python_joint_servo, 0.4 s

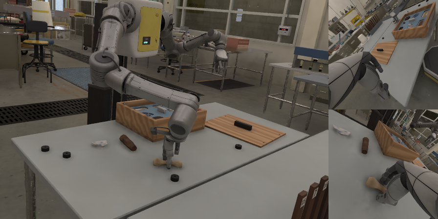R joints 28 57 -33 73 101 -94 -111, 504 -471 17, -2 2 -100, -49 87 3, 38, tips 14 24 134, 26 77 135, 7 77 136, -11 43 71. L joints -17 55 31 127 92 -88 -37, 376 483 213, 0 0 -100, -58 82 0, 23, tips 15 -24 123, 17 -78 124, 7 -47 80, -11 -43 71. Torso joints 792. Base. Camera 896 -1400 529, -40 87 -30, 89 45 10
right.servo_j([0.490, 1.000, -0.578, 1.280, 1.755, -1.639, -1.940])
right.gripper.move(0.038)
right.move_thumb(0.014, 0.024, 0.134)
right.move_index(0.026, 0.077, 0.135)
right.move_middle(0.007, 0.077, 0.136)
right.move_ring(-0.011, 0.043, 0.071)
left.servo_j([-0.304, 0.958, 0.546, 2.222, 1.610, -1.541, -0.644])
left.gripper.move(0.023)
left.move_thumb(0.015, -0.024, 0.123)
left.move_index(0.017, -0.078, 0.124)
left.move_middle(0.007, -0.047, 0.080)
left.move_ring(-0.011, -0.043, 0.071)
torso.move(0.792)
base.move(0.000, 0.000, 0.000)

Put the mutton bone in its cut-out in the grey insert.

right.servo_j([0.490, 0.998, -0.578, 1.277, 1.756, -1.639, -1.942])
right.gripper.move(0.015)
right.move_thumb(0.015, 0.028, 0.135)
right.move_index(0.026, 0.070, 0.135)
right.move_middle(0.007, 0.072, 0.136)
right.move_ring(-0.011, 0.043, 0.072)
left.move_thumb(0.015, -0.024, 0.122)
left.move_ring(-0.011, -0.044, 0.071)
